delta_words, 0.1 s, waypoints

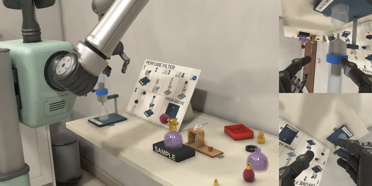R -118 326 1604, 4 94 34, -99 1 11, 46, tips 0 -33 145, 23 31 146, 0 31 146, -23 31 146. L -273 466 1790, 85 38 -38, 41 0 91, 57, tips 0 37 144, 23 -102 129, 0 -37 146, -23 -103 129. Base. Camera 625, -1 26 97, 100 5 0

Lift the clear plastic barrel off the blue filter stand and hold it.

R right 1 open 1t500500500i500500500m500500500r500500500 L right 13 up 16 away 8 tipaway 2 tipleft 5 close 1t500500500i500500500m500500500r500501500 B500500500
